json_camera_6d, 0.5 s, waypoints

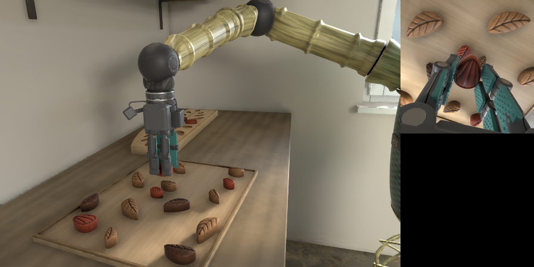R -85 71 716, 2 96 28, 24 -28 93, 36. Base. Camera 362, -2 -96 -29
{"arm": {"position": [-0.085, 0.071, 0.716], "rotation": [-0.970, -0.051, 0.236, 0.241, -0.279, 0.930], "gripper": 0.036}, "base": [0.000, 0.000, 0.000]}

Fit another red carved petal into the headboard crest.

{"arm": {"position": [-0.075, 0.016, 0.894], "rotation": [-0.899, -0.106, 0.426, 0.438, -0.264, 0.859], "gripper": 0.026}, "base": [0.000, 0.000, 0.000]}
